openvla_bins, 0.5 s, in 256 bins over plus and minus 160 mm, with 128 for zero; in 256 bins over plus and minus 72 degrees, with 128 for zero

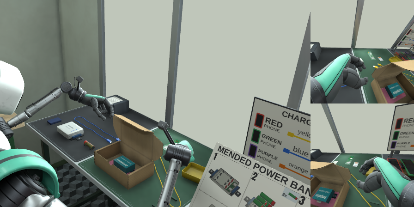R 55 185 1067, -44 41 80, 77 -29 57, 25, tips 15 28 124, 23 68 125, 6 68 125, -10 40 66, -21 39 59. L -218 57 1332, 51 83 -23, -70 25 -67, 25, tips 15 -27 125, 24 -67 125, 6 -67 126, -10 -40 66, -21 -39 60. Base. Camera 751, 5 -91 -40

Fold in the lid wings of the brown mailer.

133 125 138 131 115 135 66 128 123 129 129 128 129 128 129 130 128 128 130 128 128 129 128 128 128 128 128 128 67 128 128 128 128 128 128 128 128 128 128 128 128 128 128 128 128 128 128
